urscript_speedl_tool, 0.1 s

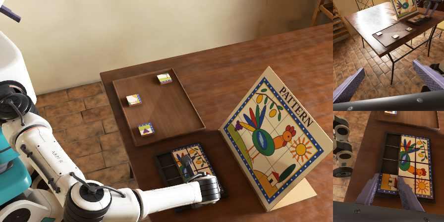R 54 1017 632, -18 85 50, 94 0 33, 49. L -597 828 1228, 82 55 -14, -18 2 -98, 128. Camera 1066, 0 72 69, 100 0 0

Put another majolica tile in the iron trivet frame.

speedl(in_tool([-0.012, -0.001, 0.025, -0.20, 0.01, -0.13]), a=5) # right
rq_move(175) # right
speedl(in_tool([0.000, 0.000, 0.000, 0.00, 0.00, 0.00]), a=5) # left
rq_move(0) # left
